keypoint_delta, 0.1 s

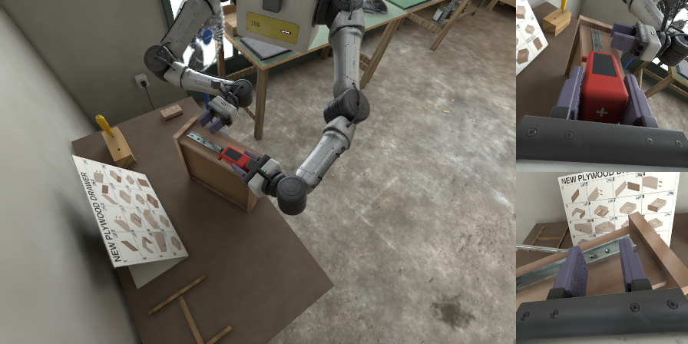R -142 606 562, -67 20 -72, -73 4 69, 40. L -14 550 374, -70 21 68, 64 -22 73, 42. Base. Camera 1700, 4 85 53, 100 -5 0

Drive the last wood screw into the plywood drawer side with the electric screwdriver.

R500500500 L507531497489479492502476508 B500500500
